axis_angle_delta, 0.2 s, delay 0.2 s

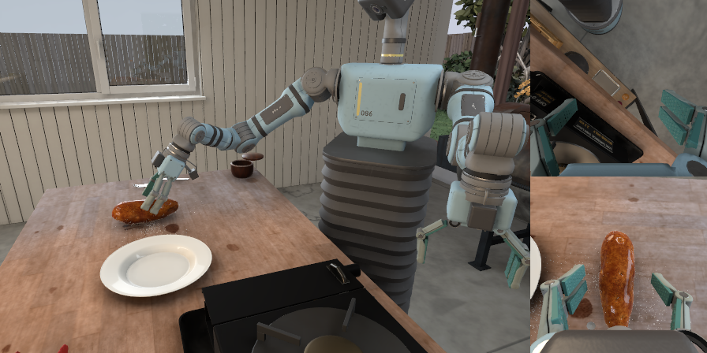R 473 -550 58, 43 -39 -81, -67 -74 0, 101. L 552 212 111, 0 0 -100, 0 100 0, 120. Camera 1137 119 457, -85 -40 -35, -42 91 0

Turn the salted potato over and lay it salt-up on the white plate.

right position: 1.3 -1.0 -2.8; rotation: -0.42 -0.91 0.05 0.4; gripper: 6.1
left position: 0.0 0.0 0.0
